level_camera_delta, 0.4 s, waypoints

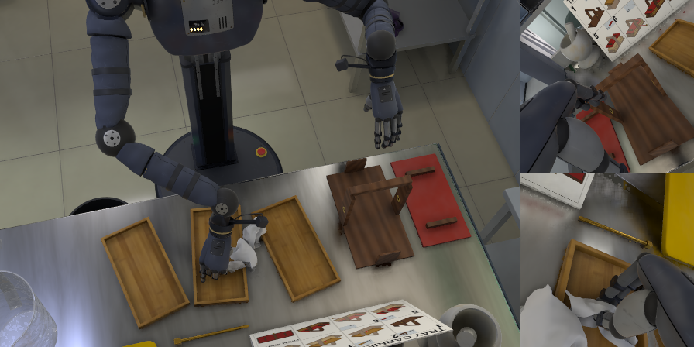R -79 1521 547, 0 100 0, -21 0 -98, 0, tips 15 33 124, 21 48 125, 4 49 125, -12 49 122, -28 90 109. L 315 1292 861, 0 100 0, -21 0 98, 96, tips 15 12 123, 21 -106 124, 4 -106 125, -13 -107 122, -28 -104 102. Base. Camera 2396, 1 87 49, 100 -1 0

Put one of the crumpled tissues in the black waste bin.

R497440502500500500499t500507500i500499500m500498500r500498500l500500500 L500500500 B500500500
